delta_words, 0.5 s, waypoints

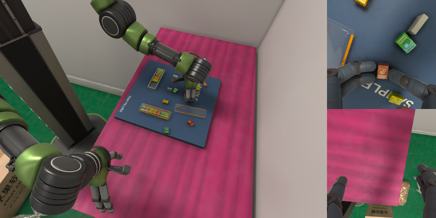R -124 568 142, 16 99 -4, -8 -3 -100, 126, tips 0 -75 146, 12 74 147, -12 74 147. L 139 692 571, 0 100 0, -12 0 99, 19, tips 0 19 129, 12 -18 131, -12 -18 131. Base. Camera 716, 3 82 58, 100 -4 0

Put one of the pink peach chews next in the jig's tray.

R right 0 L right 0 close 8t500496500i500505500m500504500 B500500500
